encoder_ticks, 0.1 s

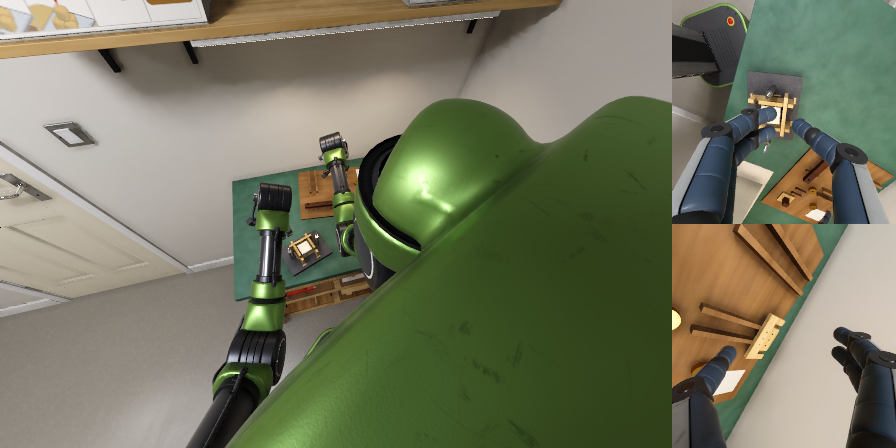R joints 42 24 84 -17 -98 -35, 539 -661 963, 56 -37 -74, 81 5 59, 107, tips 0 -62 146, 12 61 147, -12 61 147. L joints -56 33 83 -21 -86 -148, 452 -264 1029, -5 3 -100, 94 -33 -6, 17, tips 0 18 146, 12 -16 147, -12 -16 146. Torso joints 690. Base. Head -54 57. Camera 75 -60 1681, 32 -43 -84, -81 -59 0
2528,2319,3003,1852,929,1653,107,0,-62,146,12,61,147,-12,61,147,1412,2427,2993,1807,1072,366,17,0,18,146,12,-16,147,-12,-16,146,690,0,0,2048,1438,2702

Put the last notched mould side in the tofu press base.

2520,2376,2901,1746,983,1438,107,0,-63,145,12,62,147,-12,62,147,1412,2427,2993,1807,1072,366,17,0,17,145,12,-16,146,-12,-16,147,690,0,0,2048,1438,2702
